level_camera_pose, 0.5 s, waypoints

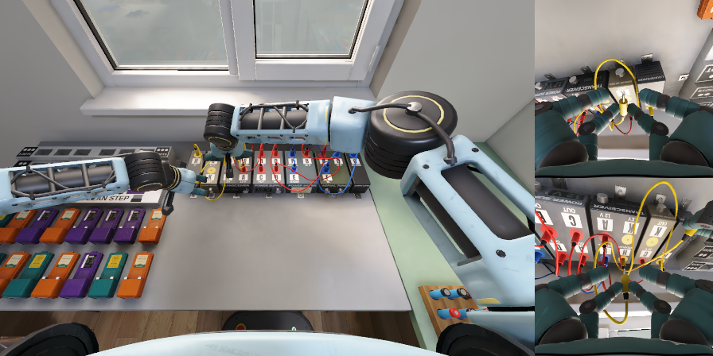R -115 455 434, -13 87 48, -98 -5 -17, 33, tips 19 -24 109, 19 25 109, -19 14 132, -19 -9 131. L -219 520 364, 12 87 47, -97 0 24, 32, tips 19 24 109, 19 -24 109, -19 -12 133, -19 11 132. Base. Head 0 53. Camera 637, 0 80 60, 100 0 0
R471614359487587548402495483033t500500500i500500500m500500500r500500500 L445630341512587547403500524032t500500500i500500500m500500500r500500500 B500500500 E500500

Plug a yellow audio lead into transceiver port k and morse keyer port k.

R468626361487586549402495483032i500499500m499487495r500512495 L442638322516597519435496576032m500512495r500488496
